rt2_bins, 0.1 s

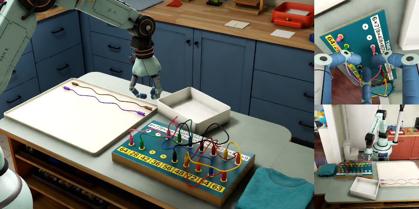R 464 -240 990, 1 -12 -99, 63 -77 9, 22, tips 0 -20 133, 16 9 132, -16 9 132. Base. Camera -552 -984 1669, 71 50 -49, 57 -82 -2

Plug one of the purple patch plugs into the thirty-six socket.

0 131 140 122 122 134 165 212 128 128 128 128 128 128 128 128 128 128 128 128
